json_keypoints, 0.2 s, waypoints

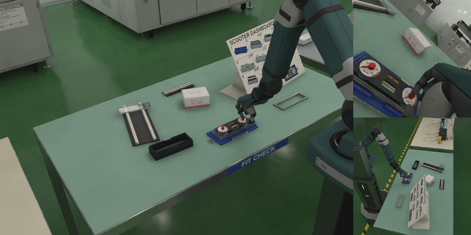R 0 -474 48, 0 0 -100, -16 -99 0, 13, tips 17 27 106, 17 67 108, 6 43 74. Base. Camera 858 376 871, -45 -70 -56, -82 57 -7
{"arm": {"points": [-0.6, -474.0, 167.6, 2.4, -457.8, 47.6, -2.9, -490.4, 47.6], "thumb": [17.3, 27.0, 106.3], "index": [17.2, 66.9, 108.0], "middle": [6.5, 43.2, 74.4]}, "base": [0.0, 0.0, 0.000]}

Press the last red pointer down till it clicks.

{"arm": {"points": [-7.3, -475.1, 166.2, -4.0, -458.4, 46.2, -9.6, -491.0, 46.1], "thumb": [17.3, 27.1, 106.2], "index": [17.3, 67.7, 107.7], "middle": [6.5, 43.3, 73.8]}}
